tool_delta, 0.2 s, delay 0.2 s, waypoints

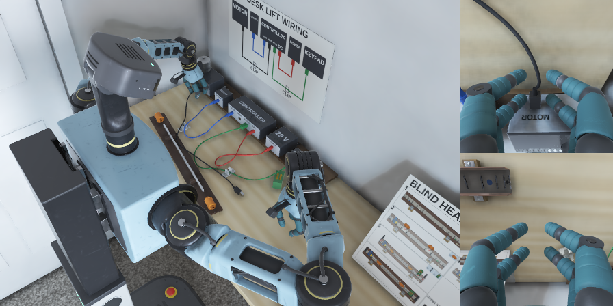R 159 948 659, 0 100 0, -60 0 80, 20, tips 19 -18 131, 19 18 131, -19 18 131, -19 -18 131. L -130 1106 1405, 16 98 12, -58 -1 82, 23, tips 19 20 131, 19 -20 131, -19 -20 131, -19 21 131. Base. Camera 1142, 0 72 69, 100 0 0

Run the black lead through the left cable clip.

R500500500500500500501t500500499i500500500m500499499r500501499 L516500428500511500501t500500500i500500500m500500500r500500500 B500500500
